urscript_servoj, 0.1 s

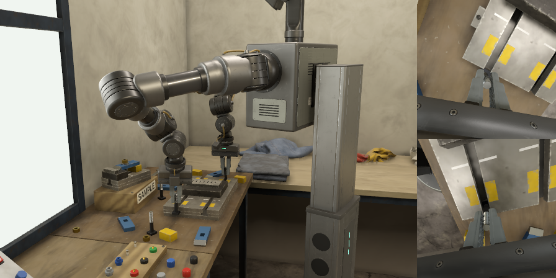R joints 89 -2 -124 113 -59 -13 89, 362 -42 69, 0 -1 -100, 93 37 0, 10. L joints 81 64 -124 135 -45 -35 93, 318 323 71, 16 -17 -97, -79 -61 -2, 11. Torso joints 864. Base. Camera -527 1256 542, 59 -78 -21, -80 -60 -1
servoj([1.5594, -0.0325, -2.1643, 1.9670, -1.0232, -0.2277, 1.5555]) # right
rq_move(231) # right
servoj([1.4059, 1.1145, -2.1581, 2.3600, -0.7830, -0.6058, 1.6223]) # left
rq_move(230) # left
set_torso([0.864])
set_base([0.000, 0.000, 0.0000])

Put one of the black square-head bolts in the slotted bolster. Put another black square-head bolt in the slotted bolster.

servoj([1.5464, -0.1268, -2.1361, 1.9385, -1.0483, -0.2172, 1.6305]) # right
rq_move(255) # right
servoj([1.4007, 1.0585, -2.1504, 2.3612, -0.7721, -0.6271, 1.6614]) # left
rq_move(255) # left
